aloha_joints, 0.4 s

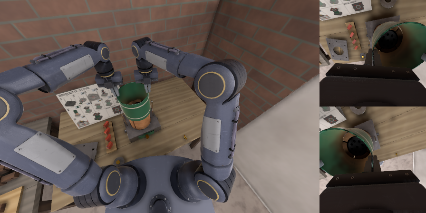R joints -37 42 -2 66 -15 85 32, 481 34 1170, -1 0 -100, 12 -99 0, 3. L joints 4 20 21 86 -26 83 28, 461 205 1171, -1 0 -100, 12 -99 0, 4. Torso joints 587. Base. Camera 45 -4 1593, 60 -4 -80, -6 -100 0
[0.064, 0.342, 0.361, 1.498, -0.453, 1.448, 0.490, 0.03, -0.651, 0.725, -0.033, 1.151, -0.258, 1.482, 0.557, 0.03, 0.587, 0.000, 0.000, 0.000]

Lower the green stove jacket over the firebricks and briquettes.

[0.132, 0.421, 0.350, 1.677, -0.520, 1.201, 0.550, 0.00, -0.614, 0.784, -0.047, 1.338, -0.274, 1.235, 0.582, 0.00, 0.587, 0.000, 0.000, 0.000]
